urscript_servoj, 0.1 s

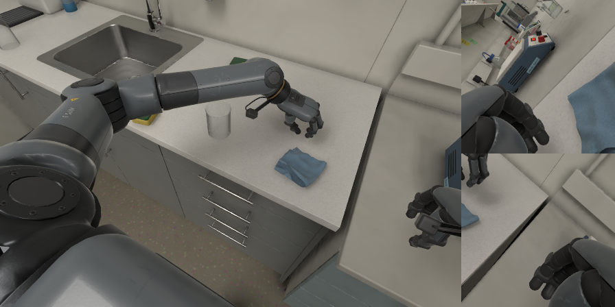R joints 125 90 -127 139 -118 52 -100, 421 -170 139, 0 0 -100, 100 4 0, 36, tips 17 20 123, 26 73 125, 6 73 124, -13 41 67. L joints 50 55 -52 94 99 -45 -55, 628 96 56, 26 -17 -95, -10 97 -21, 12, tips 17 -33 123, 25 -62 124, 6 -61 124, -13 -40 67. Torso joints 717. Camera 115 38 555, 53 31 -79, 50 -87 0
servoj([2.1829, 1.5650, -2.2169, 2.4273, -2.0594, 0.9043, -1.7396]) # right
rq_move(158) # right
set_thumb([0.017, 0.020, 0.123]) # right
set_index([0.026, 0.073, 0.125]) # right
set_middle([0.006, 0.073, 0.124]) # right
set_ring([-0.013, 0.041, 0.067]) # right
servoj([0.8669, 0.9517, -0.9138, 1.6475, 1.7355, -0.7838, -0.9522]) # left
rq_move(222) # left
set_thumb([0.017, -0.033, 0.123]) # left
set_index([0.025, -0.062, 0.124]) # left
set_middle([0.006, -0.061, 0.124]) # left
set_ring([-0.013, -0.040, 0.067]) # left
set_torso([0.717])

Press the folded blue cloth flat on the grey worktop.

rq_move(156) # right
set_thumb([0.017, 0.020, 0.124]) # right
set_index([0.026, 0.073, 0.124]) # right
servoj([0.8990, 0.9911, -0.9951, 1.7295, 1.5774, -0.7529, -0.6562]) # left
rq_move(235) # left
set_thumb([0.017, -0.037, 0.122]) # left
set_index([0.025, -0.059, 0.124]) # left
set_middle([0.006, -0.059, 0.123]) # left
set_ring([-0.013, -0.040, 0.066]) # left
